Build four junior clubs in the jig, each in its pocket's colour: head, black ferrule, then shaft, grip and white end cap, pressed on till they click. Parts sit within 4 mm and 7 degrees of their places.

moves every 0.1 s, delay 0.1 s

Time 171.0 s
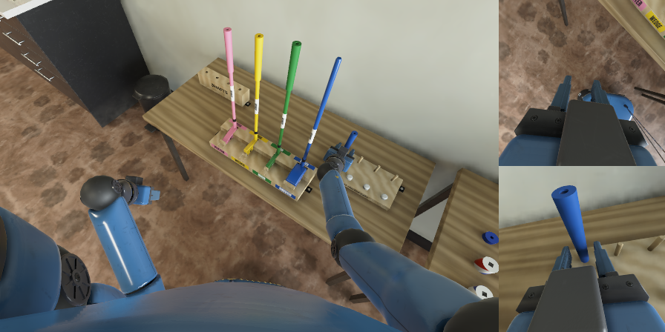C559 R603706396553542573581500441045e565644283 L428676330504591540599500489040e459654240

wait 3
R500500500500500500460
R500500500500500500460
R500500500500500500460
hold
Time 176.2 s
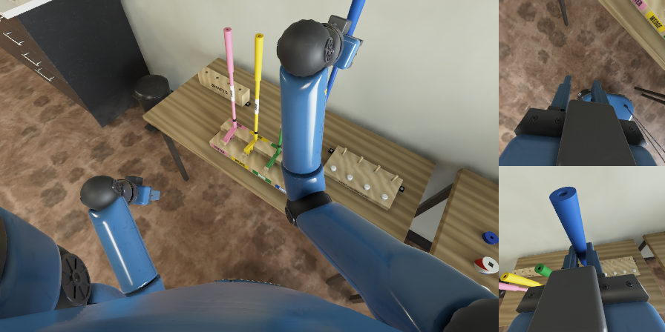C559 R556581376554542573581500441019e538628300 L428676330504591541599500489040e459654241

R501534499
R500539499
R500540500
R500539500
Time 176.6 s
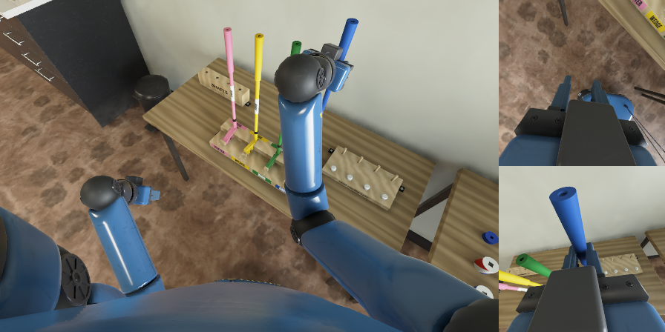C559 R557596375554542573581500441019e541637290 L428676330504591540599500489040e459654241

R500534500
R500527501499500500500
R500521502498500500500
R500517502497500501500
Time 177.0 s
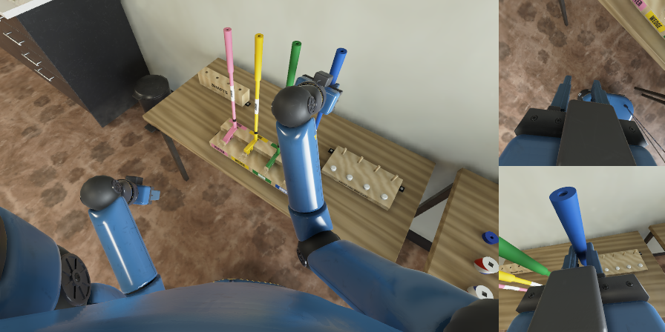C559 R557610376554542573581500441019e545643281 L428676330504591541599500489040e459654241

R501518503
R501515503
R501508502
R500502501498500501500
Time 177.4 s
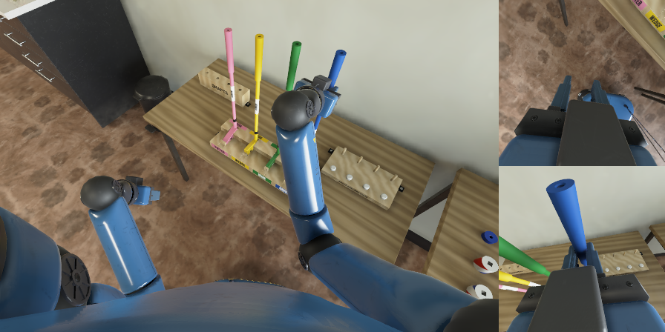C558 R557612377554541573581500441020e546644281 L428676330504591541599500489040e459654242

R500501500
hold
hold
R500500500500500500500
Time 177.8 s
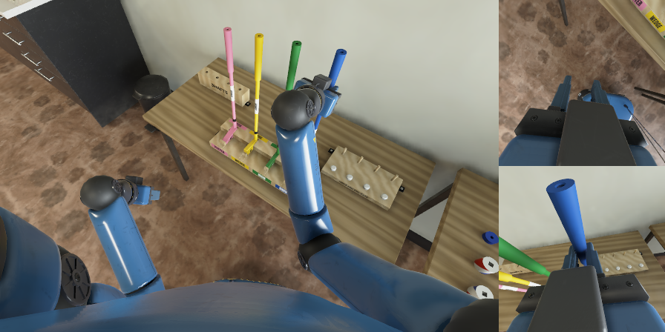C559 R557612376554542573581500441019e545644280 L428676330504591541599500489040e459654241

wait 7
R500500500500500500523
hold
hold
hold
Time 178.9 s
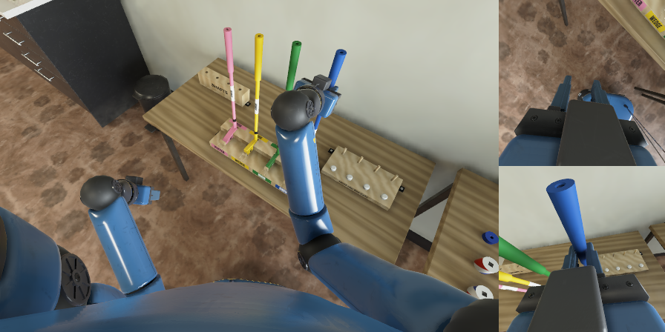C559 R557612376554541573581500441019e545644280 L428676330504591541599500489040e459654241

hold
hold
hold
R495498493499500501500
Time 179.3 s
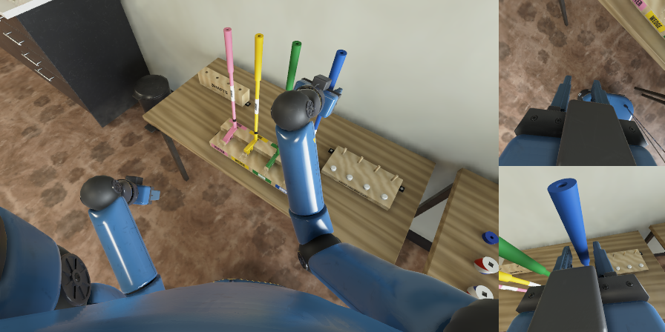C559 R557612376554542573581500441042e545644280 L428676330504591540599500489040e459654241

R487496482499499501500
R483500475499498500500
R483509473499498500500
R487523475500497500500
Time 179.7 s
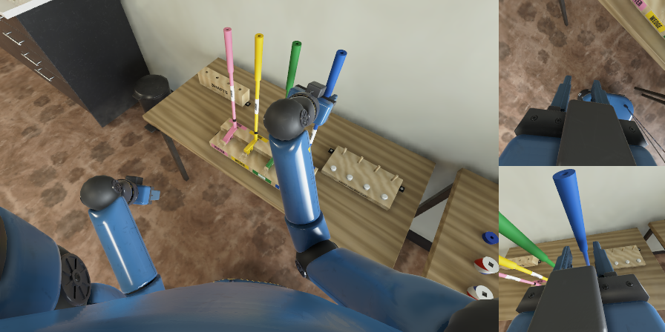C559 R551612368552543574582499442042e544645277 L428676330504591540599500489040e459654241

R492536478500496500500
R499549483499495501500
R506557489499495501500
R513560496499495501500
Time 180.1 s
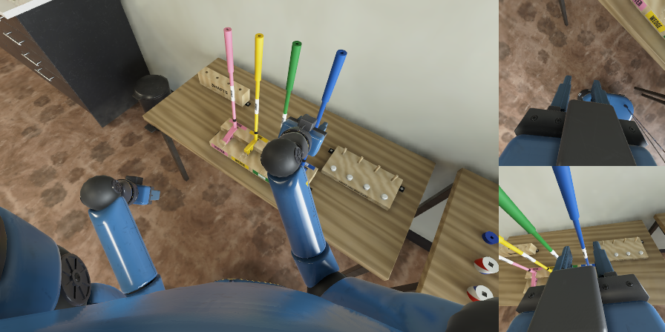C559 R549629359547544577585500448042e549652261 L428676330504591541599500489040e459654241

R518561502499494501500
R524558506499494500500
R528555510499495500500
R532552513499496501500
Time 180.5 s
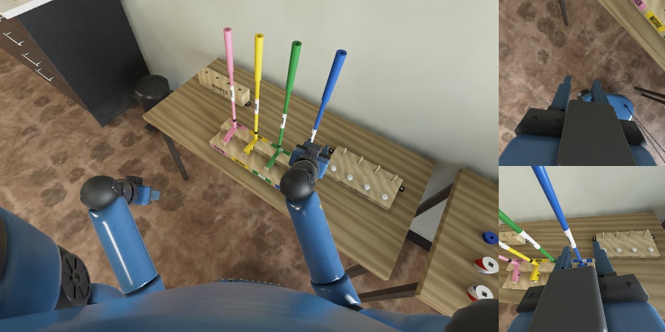C559 R558656361540545579589499455042e559655244 L428676330504591541599500489040e459654241

R536550515500496501500
R537549517500496500500
R537549517499497500500
R535549516499497500500
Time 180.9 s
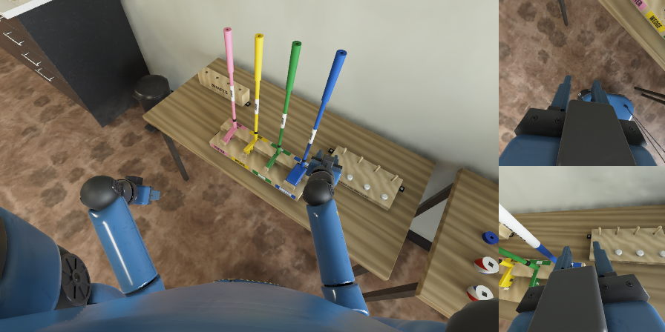C559 R573678367535546581592500460042e561655240 L428676330504591541599500489040e459654241

R533551516500498500500
R528551517500498500500
R523550518
R517541517
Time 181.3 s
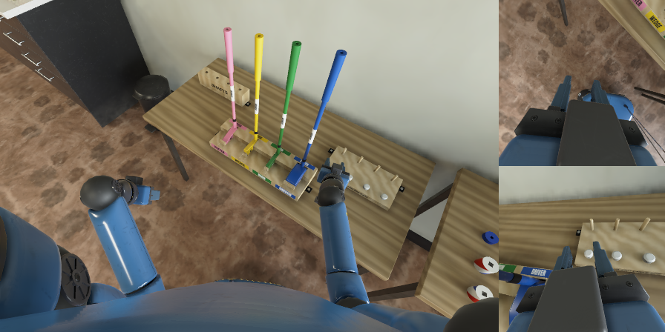C559 R586701374533547582593500463042e561655247 L428676330504591541599500489040e459654241

R510529515500499500500
R505516511
hold
hold
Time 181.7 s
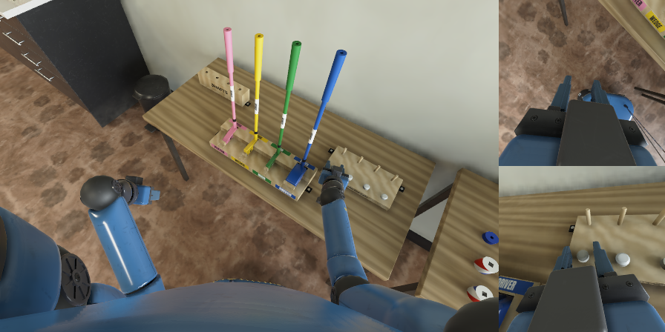C559 R590712379532547583593500464042e563653257 L428676330504591540599500489040e459654240

hold
hold
hold
hold
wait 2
